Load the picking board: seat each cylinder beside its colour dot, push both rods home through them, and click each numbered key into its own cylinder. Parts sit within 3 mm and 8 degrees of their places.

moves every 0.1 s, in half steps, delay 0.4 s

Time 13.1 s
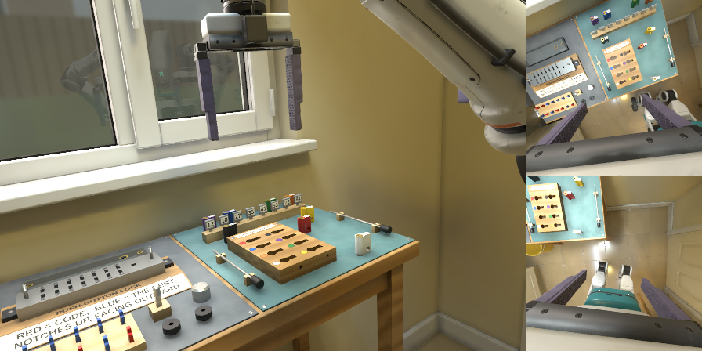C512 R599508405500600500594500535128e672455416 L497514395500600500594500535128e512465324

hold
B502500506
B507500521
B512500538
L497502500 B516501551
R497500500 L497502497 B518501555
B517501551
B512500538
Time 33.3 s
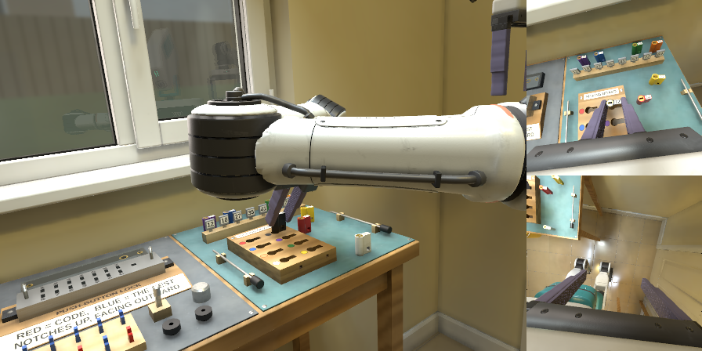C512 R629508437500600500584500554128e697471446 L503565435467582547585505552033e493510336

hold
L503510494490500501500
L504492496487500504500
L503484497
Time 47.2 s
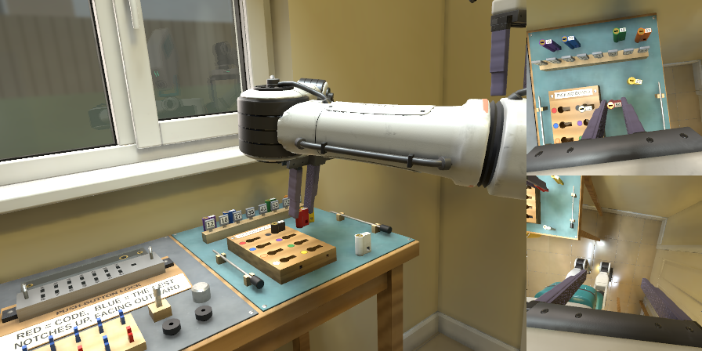C512 R629508437500600500584500554128e697471446 L515562444488598517582501557033e502504360

L425538450
L452546469
L482536487499500501500
L497518497
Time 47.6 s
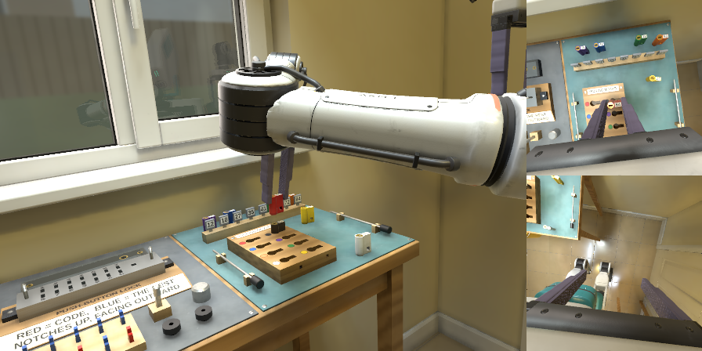C512 R629508437500600500584500554128e697471446 L500554434487598516583502556033e498503351

L500504500
hold
hold
hold
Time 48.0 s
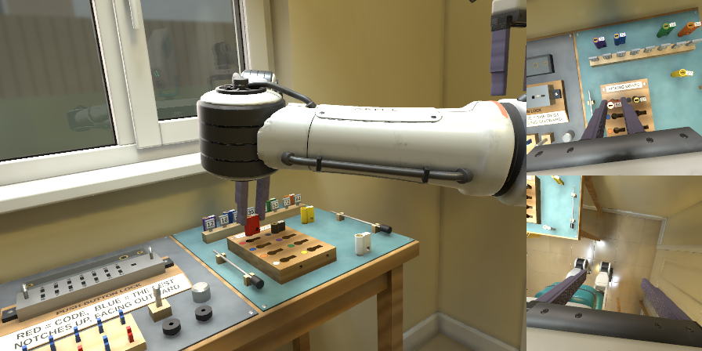C512 R629508437500600500584500554128e697471446 L489562427485598515584504555033e495507342

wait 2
L500500500
L500504500
L501524499e499502496
L501542499
L500532500504502496500
L497514500506502492500
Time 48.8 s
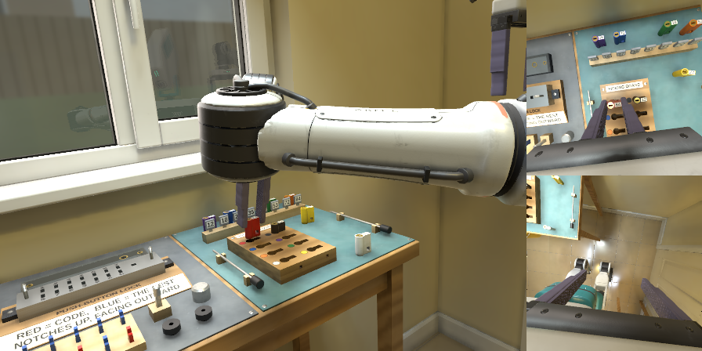C512 R629508437500600500584500554128e697471446 L489563427485598515584504555033e495507342

hold
hold
hold
L500502500500500500515
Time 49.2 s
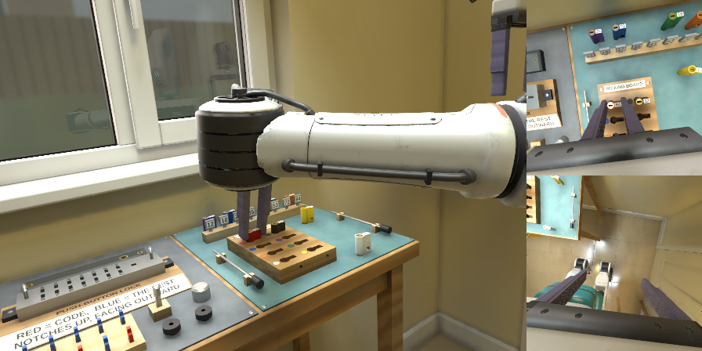C512 R629508437500600500584500554128e697471446 L489569427487598517584502554033e494509341

hold
hold
hold
L496476507503500503500
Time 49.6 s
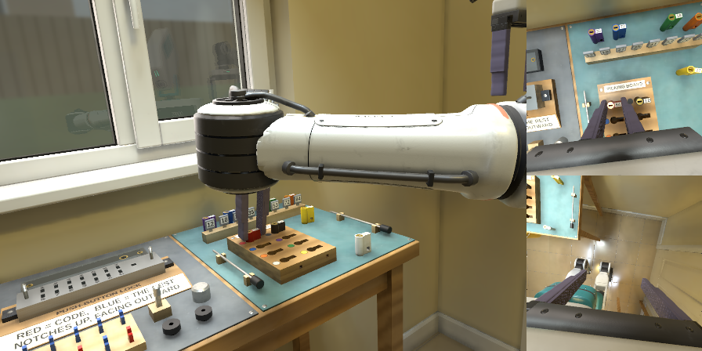C512 R629508437500600500584500554128e697471446 L489569427489598518584500554033e494510340

L484434518508500506500
L467422541513500507500
L447446566516498510500
L433482583518498513500
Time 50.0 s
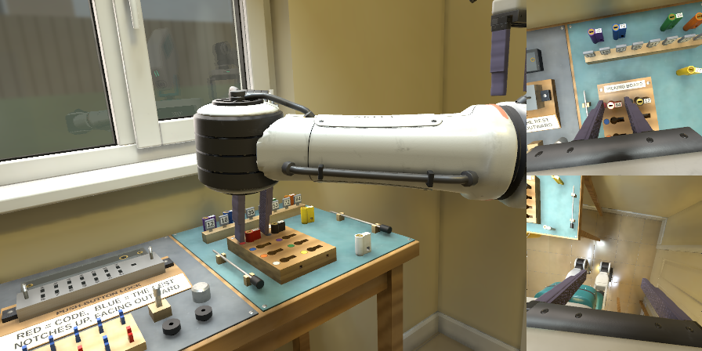C512 R629508437500600500584500554128e697471446 L489569427489598518584500554048e494510340

L428508586520500514500
L428526586520500514500
L429538585518500513500
L443538571514500509500
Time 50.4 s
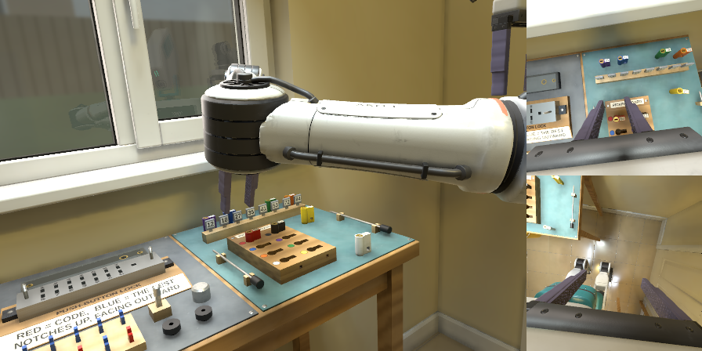C512 R629508437500600500584500554128e697471446 L480556438482594527584500555048e496506344

L462528547510500507500
L480514525
hold
hold
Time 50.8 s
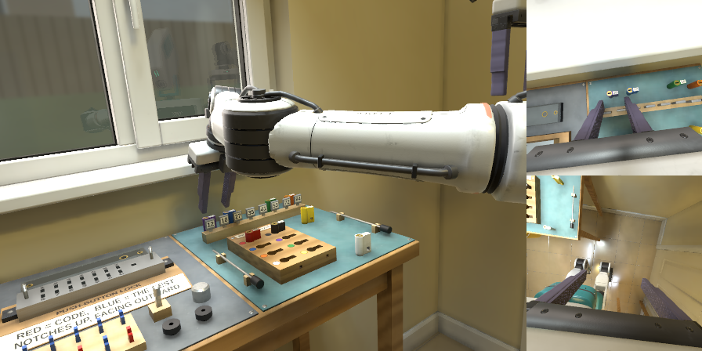C512 R629508437500600500584500554128e697471446 L464563457474588540584500555048e501511358

hold
L499502499
hold
hold
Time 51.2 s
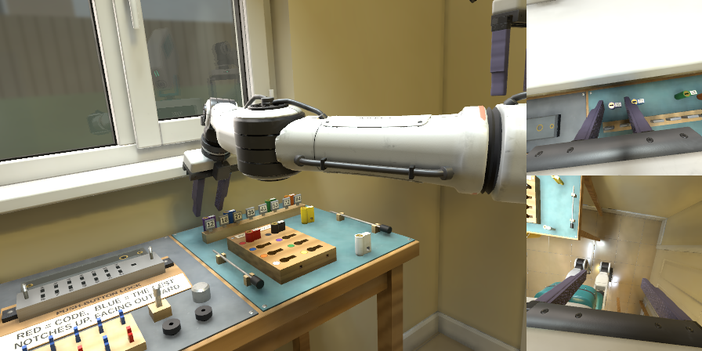C512 R629508437500600500584500554128e697471446 L461564461473587542584500555048e502512361

hold
L500506500500502500500
L500514500501504499500
L501526499
L501536499500502500500
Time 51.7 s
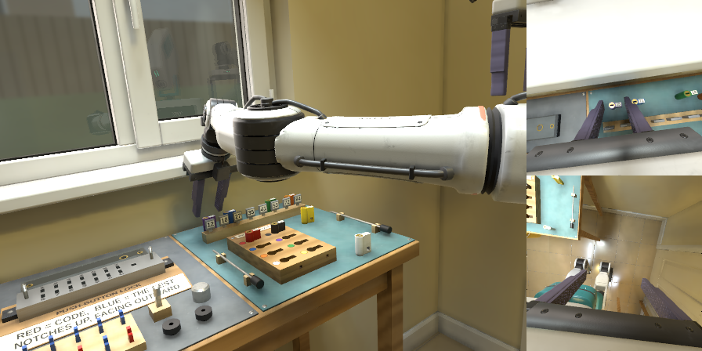C512 R629508437500600500584500554128e697471446 L461565460472587542584500555048e502512361

L500526500
hold
hold
hold
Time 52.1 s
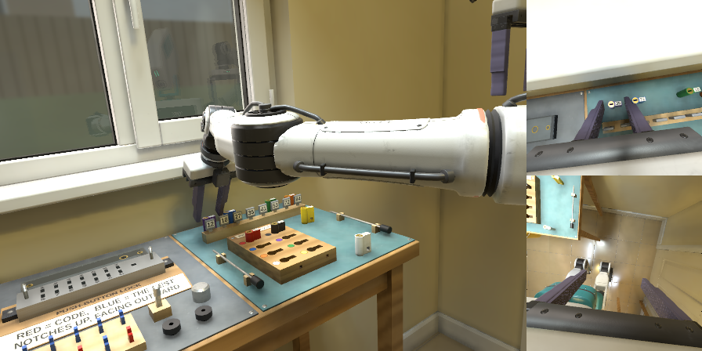C512 R629508437500600500584500554128e697471446 L461570460474587543585500553048e501515360

hold
L501500501500500500460
L500500500500500500460
L500500500500500500460
L500500500500500500462
hold
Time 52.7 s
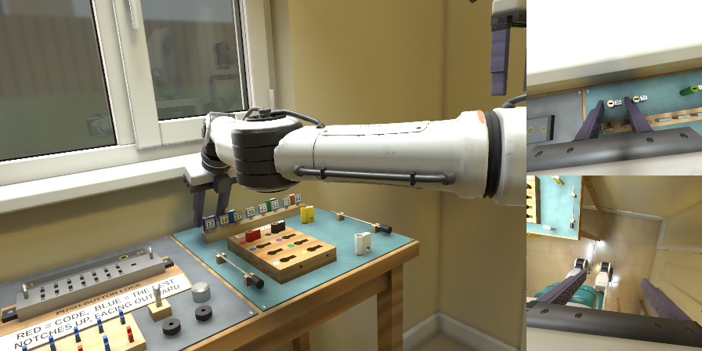C512 R629508437500600500584500554128e697471446 L461571460474587543585500553048e501515360

hold
L504478496
L516436487
L535410476499498501500
L555414462
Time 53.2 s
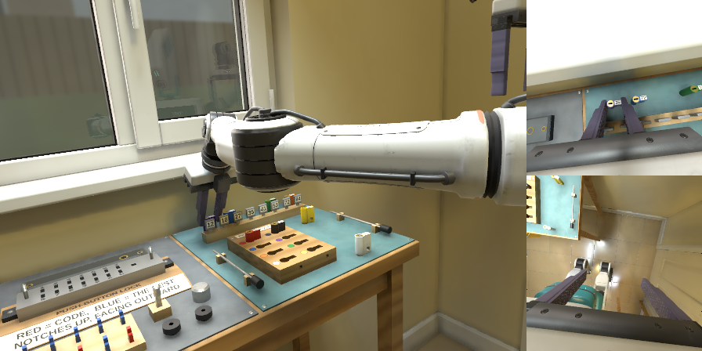C512 R629508437500600500584500554128e697471446 L461571460474587543585500553033e501515360

L569436451499500501500
L579454441
L586470437497498500500e485478442
L589484437497498500500e489482452
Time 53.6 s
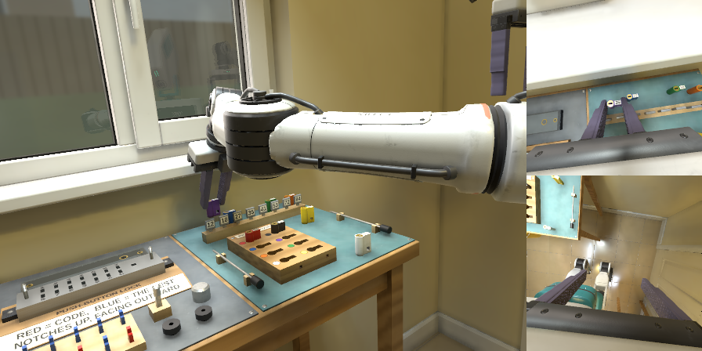C512 R629508437500600500584500554128e697471446 L467557457472586542585501553033e500510356

L592502437497500500500e490494456
L591518435497500500500e493498465
L584536439497498500500
L574558447
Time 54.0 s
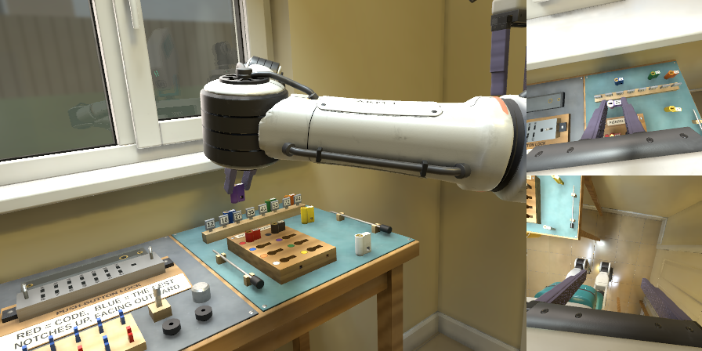C512 R629508437500600500584500554128e697471446 L484548444471586542584502554033e496504344

L552564462497500500500
L527550482
L509530494
L501512499
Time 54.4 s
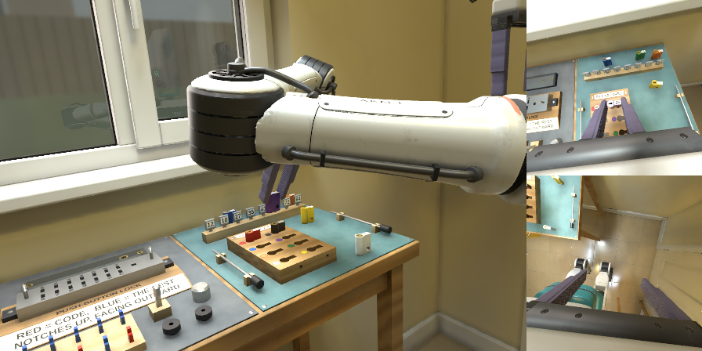C512 R629508437500600500584500554128e697471446 L503553431469586541584504555033e494504336

hold
hold
hold
hold
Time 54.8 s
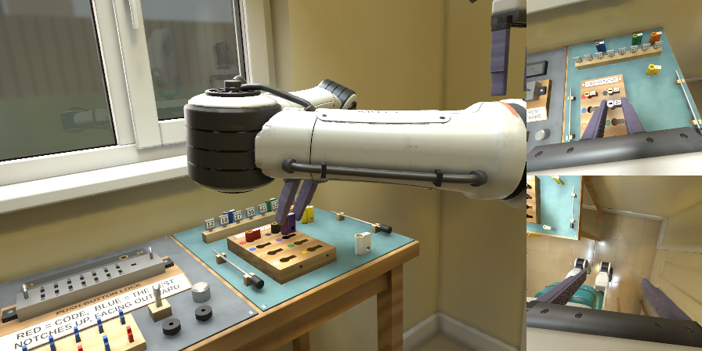C512 R629508437500600500584500554128e697471446 L508562427469586540584504555033e493508334

hold
L501500501
L501504501
L501524499
L501542499501500499500
L499532499504500496500
L499514499504500493500
L499502499503500494500
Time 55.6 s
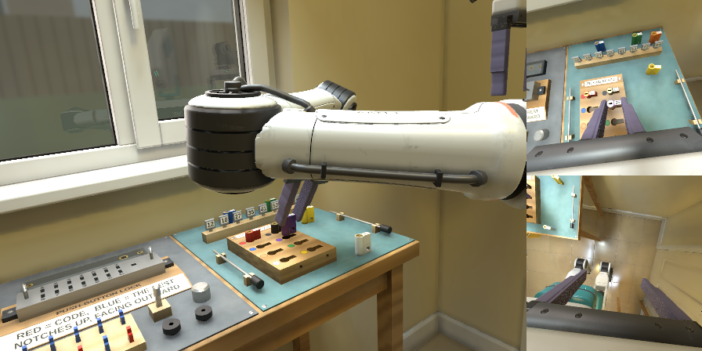C512 R629508437500600500584500554128e697471446 L508563427469586540584504555033e493508334

hold
L500500500
hold
L500500500500500500515
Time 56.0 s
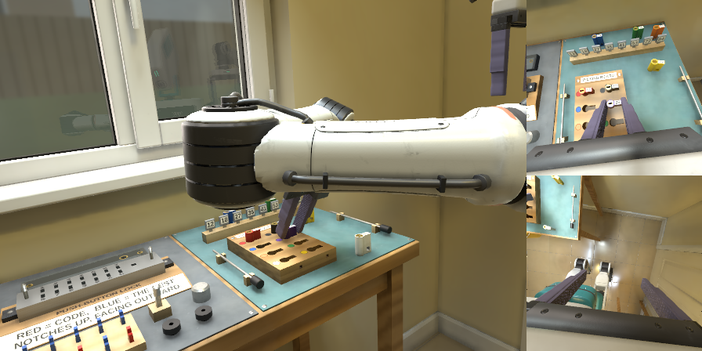C512 R629508437500600500584500554128e697471446 L508569427472586542584500555033e493511331

hold
hold
hold
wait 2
L500498500
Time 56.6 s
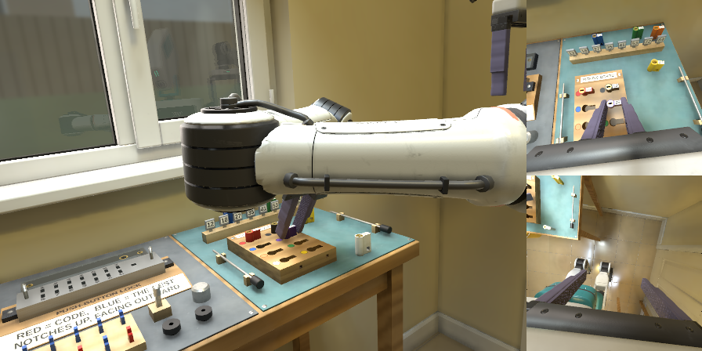C512 R629508437500600500584500554128e697471446 L508569427473586542584500555033e493511331

L500482500
L504462499
L530450490493504496500
L562450480483508491500
L589474471477510489500
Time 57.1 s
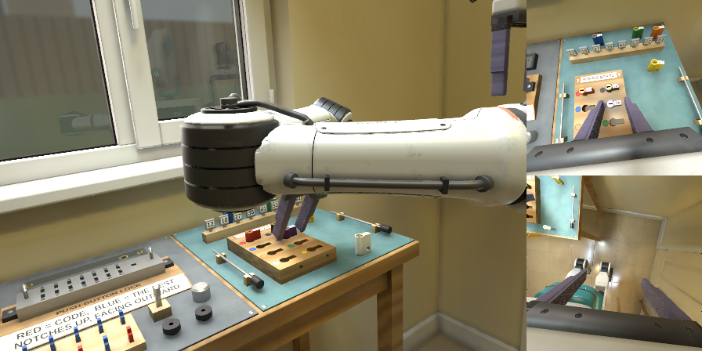C512 R629508437500600500584500554128e697471446 L508569427473587542584500555048e493511331

L603506465475512486500
L606526462475512486500e514488551
L602532464476510487500
L575528473483506491500
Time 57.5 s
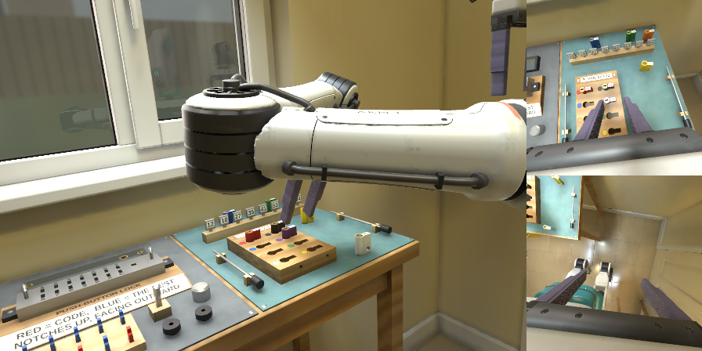C512 R629508437500600500584500554128e697471446 L517559424478590536586500551048e494505337

L542518486492504494500
L518508493
hold
hold
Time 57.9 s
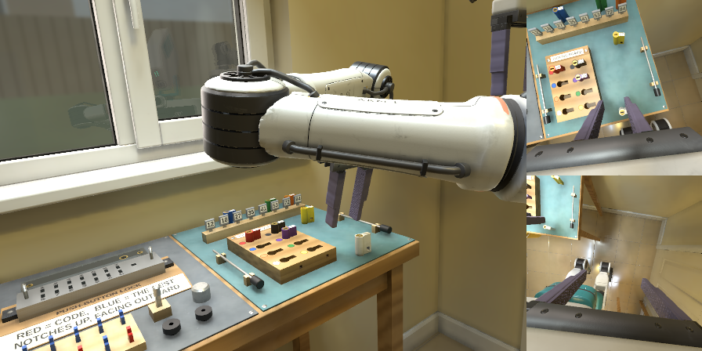C512 R629508437500600500584500554128e697471446 L540564416489597521590501544048e497504347

hold
hold
hold
hold
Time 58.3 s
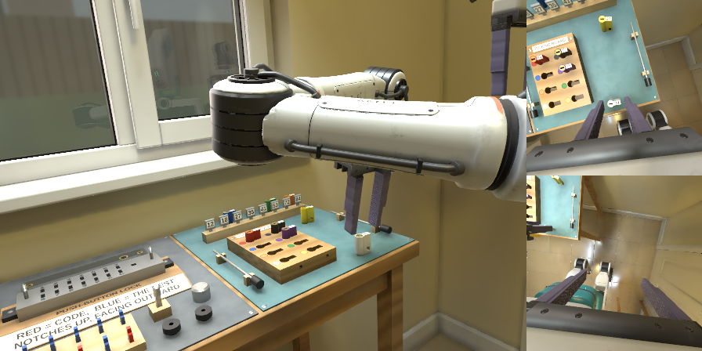C512 R629508437500600500584500554128e697471446 L543565415491598519590500543048e497504349

L499508499500496500500
L497514497500494500500
L499524499
L500530500
L500522500
hold
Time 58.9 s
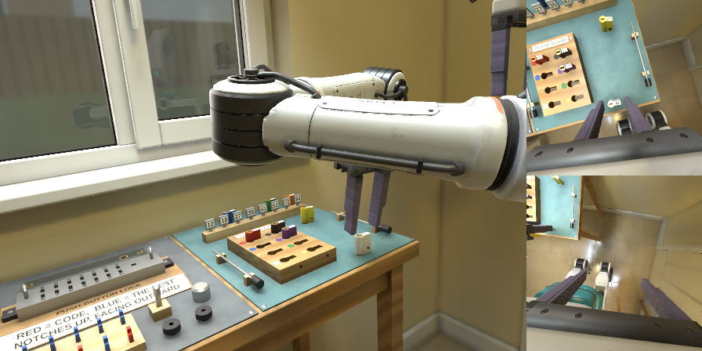C512 R629508437500600500584500554128e697471446 L543566415491598519590500544048e497505348

L500500500
hold
L500500500500500500460
L500500500500500500460
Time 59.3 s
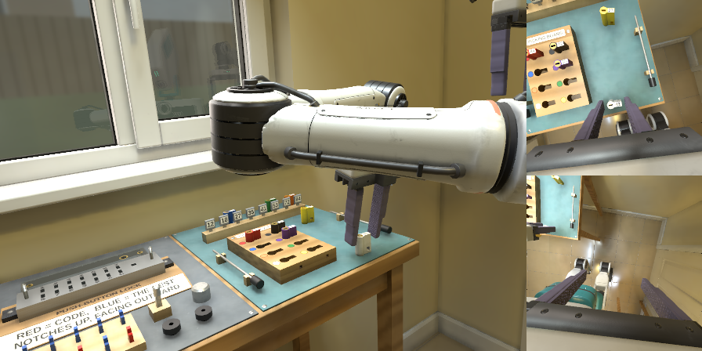C512 R629508437500600500584500554128e697471446 L543571415490598519589500546048e497507348

L500500500500500500460
L500500500500500500460
L500500500500500500490
L500500500500500500490
L500496500500500500490
L493474499500498500500
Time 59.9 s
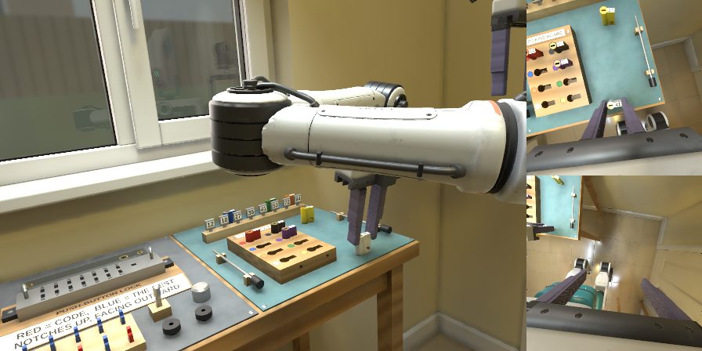C512 R629508437500600500584500554128e697471446 L543571415490598519589500546033e497507348

L480450494
L452444483499496501500
L424452474499492504500
L407472469499490504500
L398492466497492503500e486502424
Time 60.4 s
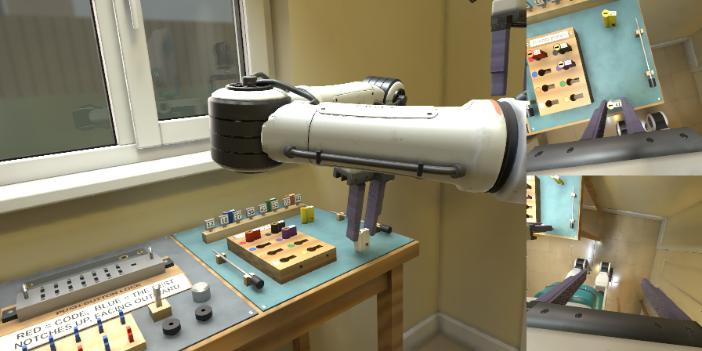C512 R629508437500600500584500554128e697471446 L542567414490598519589500546033e497506348

L397508464497492503500
L404516466499492504500
L431518476
L459512487
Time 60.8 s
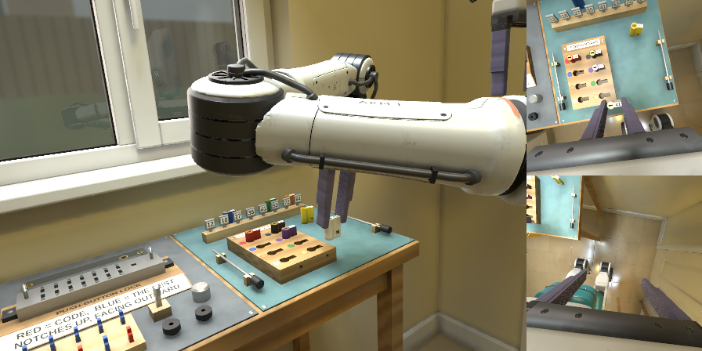C512 R629508437500600500584500554128e697471446 L525559408488598517586502551033e494504336

L482504496
hold
hold
hold
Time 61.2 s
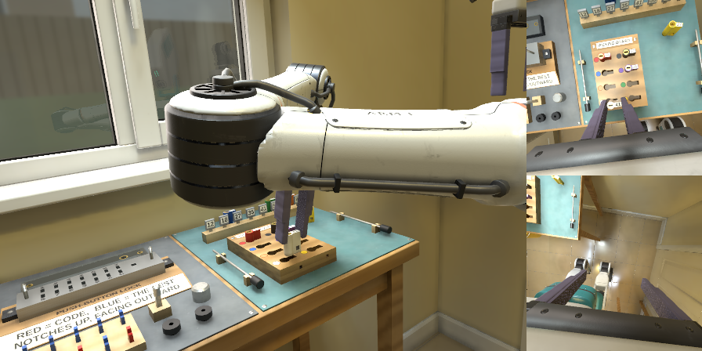C512 R629508437500600500584500554128e697471446 L507562402486598515584504555033e492507322

hold
hold
hold
L501498501
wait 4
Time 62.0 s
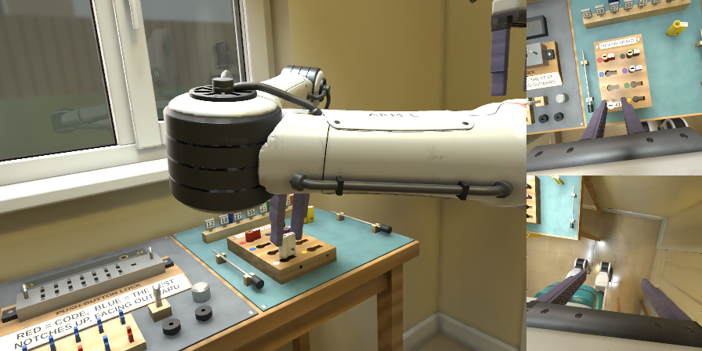C512 R629508437500600500584500554128e697471446 L506563402485598515584504555033e492508321

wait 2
L501500499500498500500
L501506499
L501524499
L499540499
L499534499503500497500
L501524496503500492500
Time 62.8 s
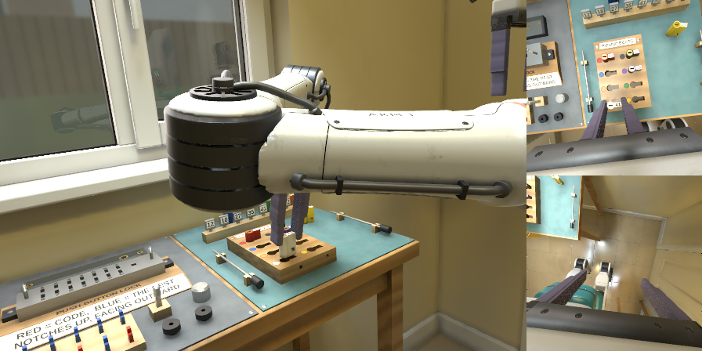C512 R629508437500600500584500554128e697471446 L506563402485598515583504555033e492508321

L499504499
hold
hold
hold
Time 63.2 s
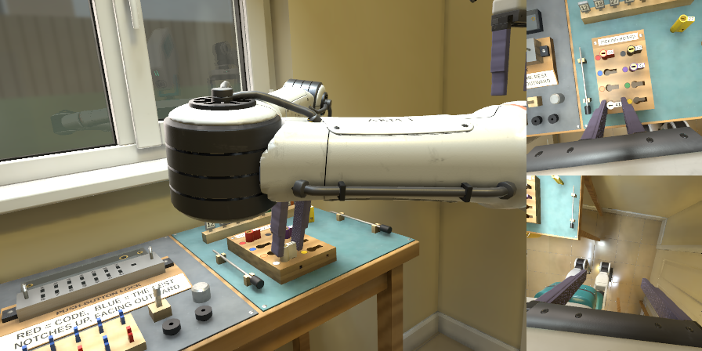C512 R629508437500600500584500554128e697471446 L506569402486598516583502555033e492510318

hold
hold
L500500500500500500515
hold
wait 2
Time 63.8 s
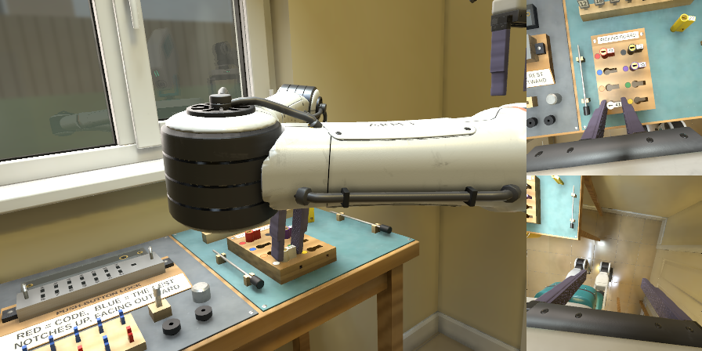C512 R629508437500600500584500554128e697471446 L506569402488598517583500555033e492510318

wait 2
L500490500
L501472499
L507456518500502500500
L514446554503506500500
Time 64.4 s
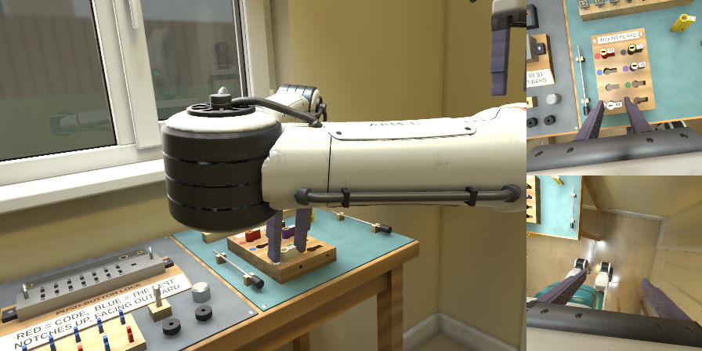C512 R629508437500600500584500554128e697471446 L506569402488598517583500555048e492511318

L522458585503510500500
L527480601503512503500e511478593
L529498606504512504500e517486593
L529506609506514503500e522494591
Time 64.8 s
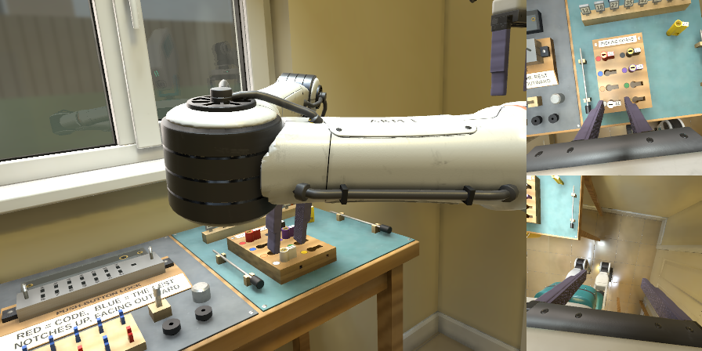C512 R629508437500600500584500554128e697471446 L506564403488598518584500555048e492509320

L529514609506516503500
L529518609507514501500
L531520608507514501500
L528522608506512503500
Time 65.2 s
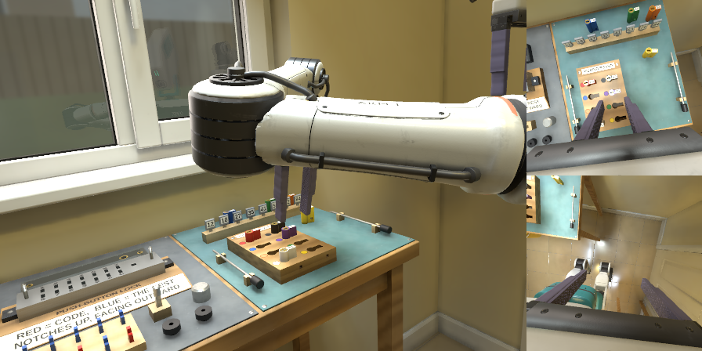C512 R629508437500600500584500554128e697471446 L512558424489597521588500548048e495504340

L524522595506510503500
L517516571
L510510541504504501500
L503506517
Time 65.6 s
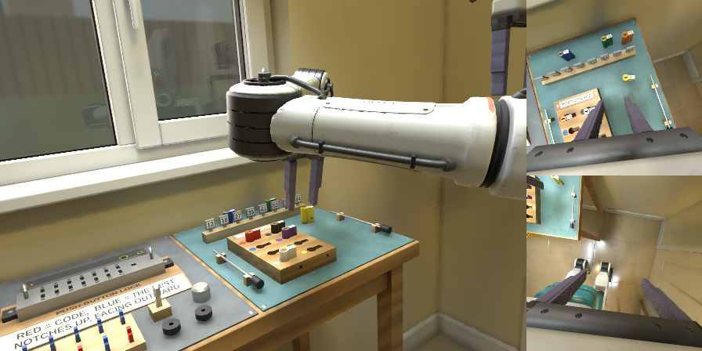C512 R629508437500600500584500554128e697471446 L518561447490596525593500538048e502505359

hold
hold
L500500500
hold
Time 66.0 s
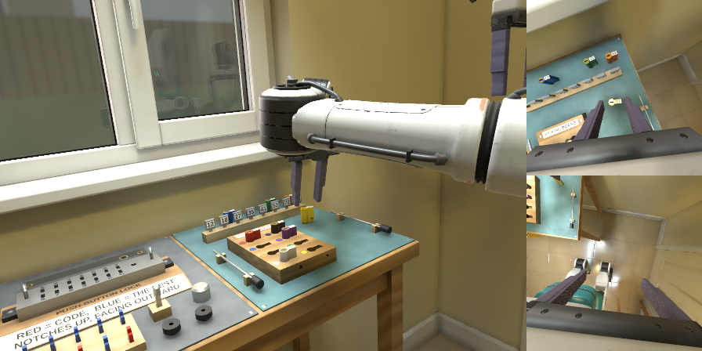C512 R629508437500600500584500554128e697471446 L523565463491596528595500532048e510507372

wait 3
L500506500
L500512500500502500500
L499524499
L499532499
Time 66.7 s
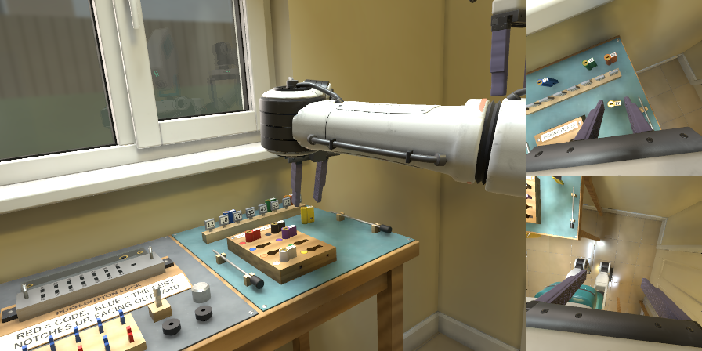C512 R629508437500600500584500554128e697471446 L522565464490595528595500533048e510507372

L500524500
hold
hold
hold
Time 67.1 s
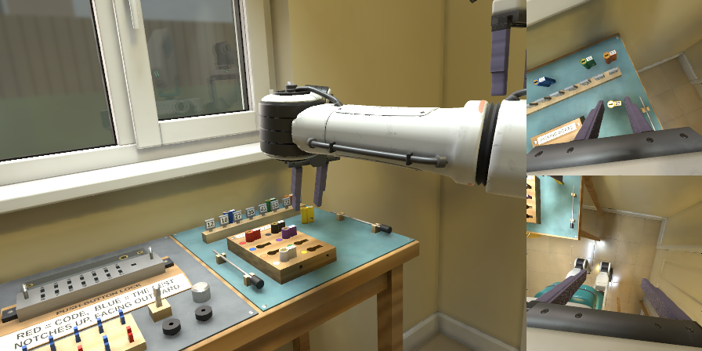C512 R629508437500600500584500554128e697471446 L522570463491595528595500532048e509510372

L500500500499500499460
L500500500499500499460
L500500500500500500460
hold
L500500500
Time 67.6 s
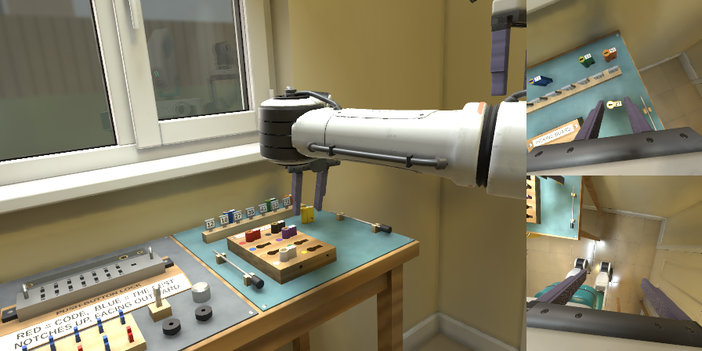C512 R629508437500600500584500554128e697471446 L522571463491595528595500532048e509510372

hold
L500500500500500500462
hold
L499488479499498501500
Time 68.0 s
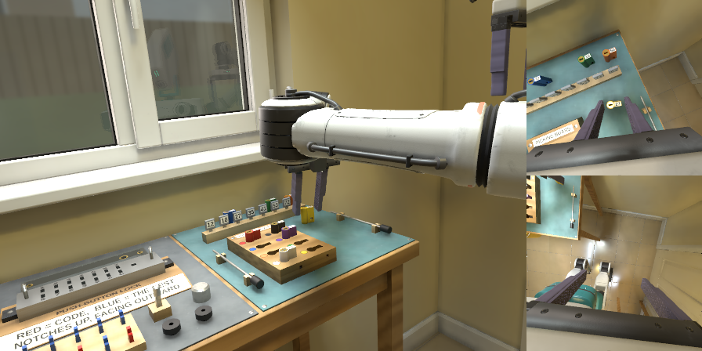C512 R629508437500600500584500554128e697471446 L522571463491596528595500532048e510510372

L496468439499492501500
L493458408500488503500
L493464394499484501500
L493472391499482501500
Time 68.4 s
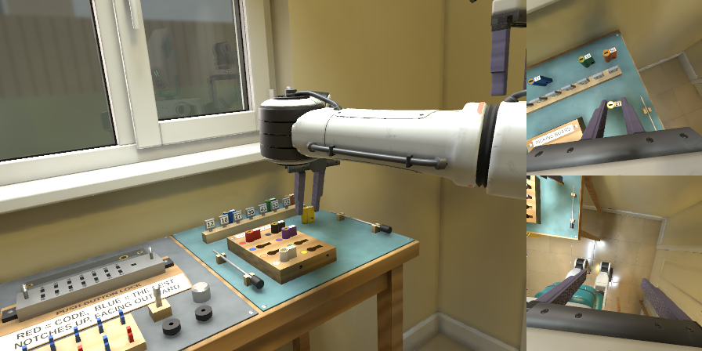C512 R629508437500600500584500554128e697471446 L522571463491596528595500532033e509510371

L493478388497482503500
L493484388497482503500
L493490388496482501500e476492419
L493498400497486500500e482494422
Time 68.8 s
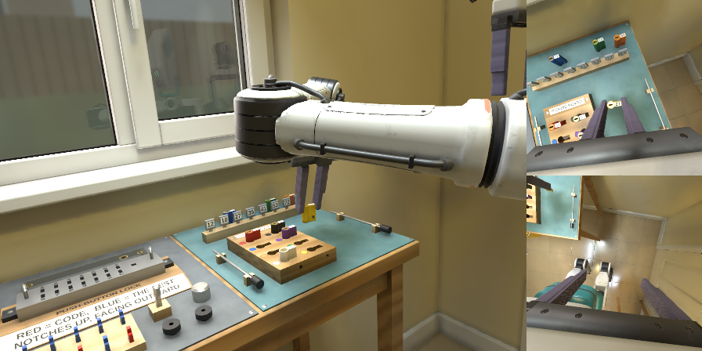C512 R629508437500600500584500554128e697471446 L521563443486595527591502541033e499506354

L495510424497492500500
L497514452497494500500
hold
hold
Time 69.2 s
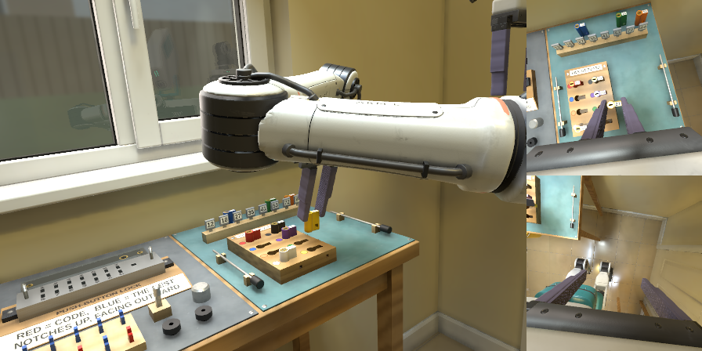C512 R629508437500600500584500554128e697471446 L520560422481595524586504552033e495504341

L500498500
hold
hold
hold
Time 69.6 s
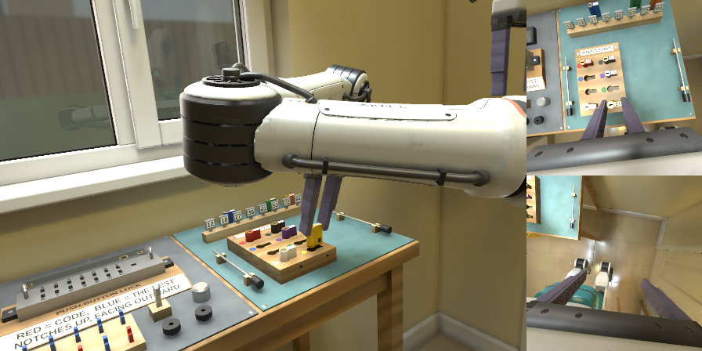C512 R629508437500600500584500554128e697471446 L519563410480595522583504556033e493505332

hold
hold
hold
hold
L499500499
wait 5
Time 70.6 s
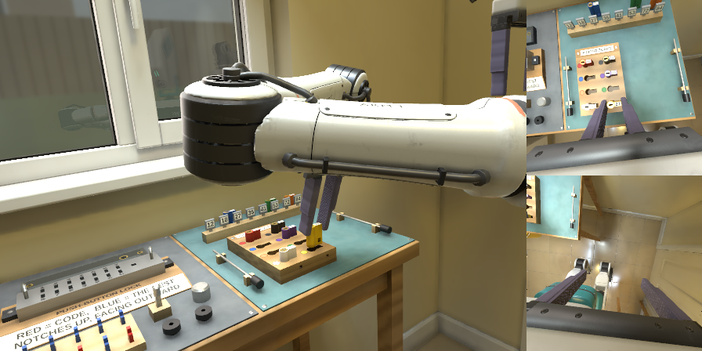C512 R629508437500600500584500554128e697471446 L519562410480595522583504556033e493505332

hold
L501500501
L501504501501498501500
L500524500
L500542500500500500500
L499534499501500496500
L499512499504500493500
L499502499504500496500
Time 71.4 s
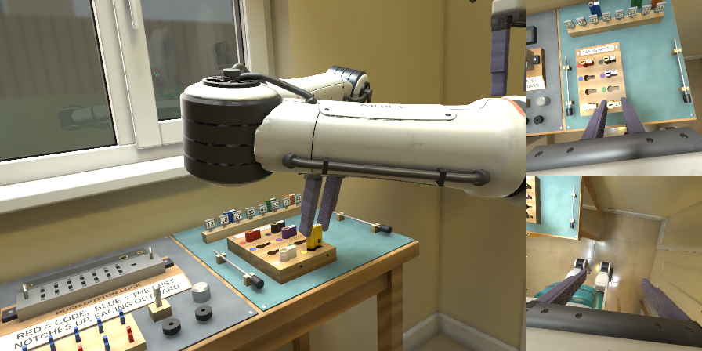C512 R629508437500600500584500554128e697471446 L519563411480595523583504556033e493505332

L499502499501500499500
hold
hold
L500502500500500500515
